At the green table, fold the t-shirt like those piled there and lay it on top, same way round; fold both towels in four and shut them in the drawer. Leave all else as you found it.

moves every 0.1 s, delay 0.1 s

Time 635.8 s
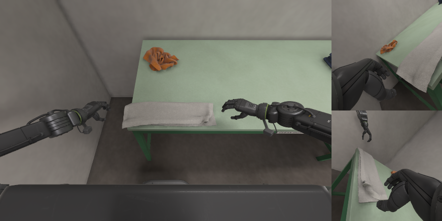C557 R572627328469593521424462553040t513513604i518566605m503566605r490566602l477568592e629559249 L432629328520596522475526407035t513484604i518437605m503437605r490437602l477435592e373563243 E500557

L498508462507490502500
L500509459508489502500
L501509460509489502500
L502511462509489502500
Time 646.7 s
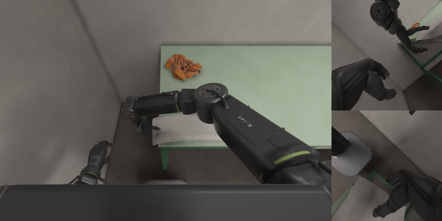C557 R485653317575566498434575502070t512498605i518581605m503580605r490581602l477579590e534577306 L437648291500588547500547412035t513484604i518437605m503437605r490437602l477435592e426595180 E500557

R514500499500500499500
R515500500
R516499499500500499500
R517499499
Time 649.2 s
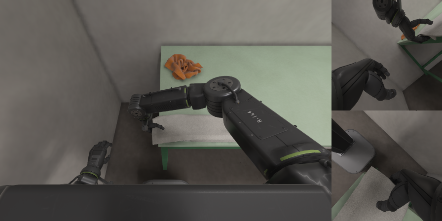C557 R492648317576565498435576502034t513513605i517560605m503560606r490561602l477575591e541573309 L437648291500588547500547412035t513484604i518437605m503437605r490437602l477435592e425595180 E500557

R498498499500500502500t500505500i500495500m500494500r500495500
Rt500505500i500494500m500494500r500495500
R499498499t500505500i500494500m500494500r500495500
R499499499501500501500t500505500i500494500m500499500r500495500
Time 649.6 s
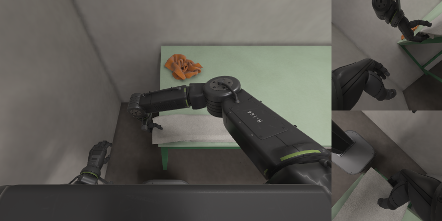C557 R491648317575566498434575502022t513519605i517554606m503553606r490555602l477575591e541573309 L437648291500588547500547412035t513484604i518437605m503437605r490437602l477435592e425595180 E500557

R499499499501500502500t500505500i500494500m500500499r499495500
R498499499t500505500i500494500r499495500
R498500500500500503500t500505500i500494500r500495500
R498500499500500503500t500506500i500493499r500494500e503504499
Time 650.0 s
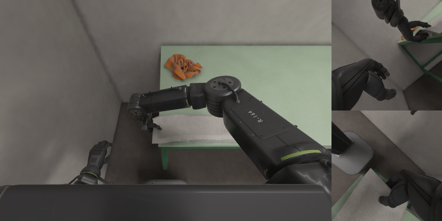C557 R490648317574567498433574502012t513524605i517547606m503552605r489549602l477575591e542573309 L437648291500588547500547412035t513484604i518437605m503437605r490437602l477435592e425595180 E500557

R498501499500500503500t500506499i500493498r500494500e504505498
R499501499500500503500t500507499i500493498r500494500
R499501499500500503500t500504499i500497499r500497499l500499500
Rt501518493i499490496m500496498
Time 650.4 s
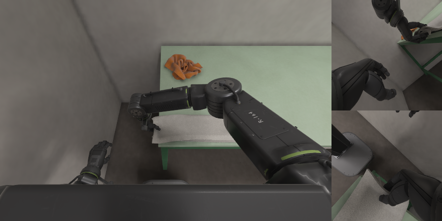C557 R489648317572569498431572502009t513526605i518544606m503552605r489542603l477575591e542575309 L437648291500588547500547412035t513484604i518437605m503437605r490437602l477435592e425596180 E500557

Rt503533485i498482492m501491497l500498501
R501499499t506541476i497478488m501489495l500497501
hold
Rl500499500
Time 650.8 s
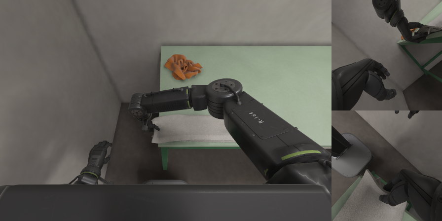C557 R489649317571571498429571502004t513528605i517542605m504547604r489541602l477573592e543575309 L437648291500588547500547412035t513484604i518437605m503437605r490437602l477435592e425596180 E500557

Rm500493497
hold
R500499499r500499500l501499500
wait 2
R504491500500500504500e510490505
R507482500501500507500e519479509
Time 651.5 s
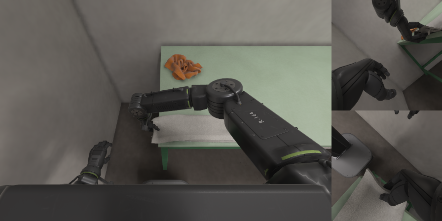C557 R489648317571571498429571502004t513529604i518543606m504548604r489541602l477571592e543575309 L437648291500588547500547412035t513484604i518437605m503437605r490437602l477435592e426596180 E500557

R511475500501500510500e526470512
R512472499500500511500e527467511
R512471498500500511500
R512471498500500511500i497476487
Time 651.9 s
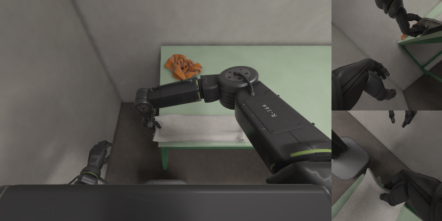C557 R491641317563578499422563502003t513530604i518544606m504548604r489541602l477571592e550567312 L437648291500588547500547412035t513484604i518437605m503437605r490437602l477435592e425595180 E500557

R511471499500500511500
R511472499500500511500t505538478
R512472499500500510500
R511473500500500510500
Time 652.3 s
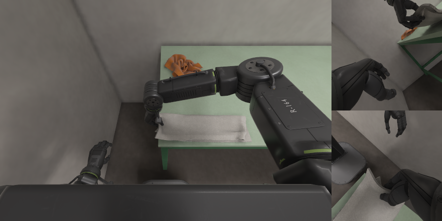C557 R494633317553585499415553502003t513530604i518544606m504548604r489541602l477571592e560561313 L437648291500588547500547412035t513484604i518437605m503437605r490437602l477435592e425595180 E500557

R508480499m500491496
R505488499
hold
Rr501498500
